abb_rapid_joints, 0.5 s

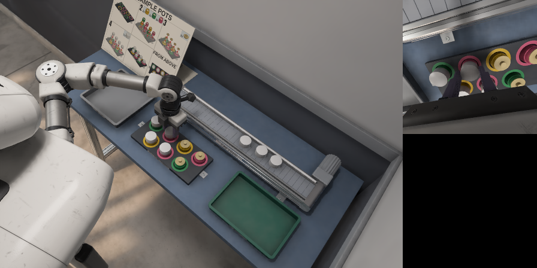R joints -47 94 84 123 83 93 120, 628 -103 55, 0 0 -100, -29 -96 0, 40. Torso joints 626. Base. Camera 39 -418 1004, 54 18 -82, 42 -91 8
MoveAbsJ [-46.8,94.2,84.1,122.9,83.2,92.9,120.2], vmax, fine, tool0;
g_MoveTo 39.7;
Set_torso [626.0];
Set_base [0.0,0.0,0.0];

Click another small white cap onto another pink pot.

MoveAbsJ [-46.8,94.0,84.6,123.1,83.8,92.5,120.1], vmax, fine, tool0;
g_MoveTo 0.3;
Set_torso [625.1];
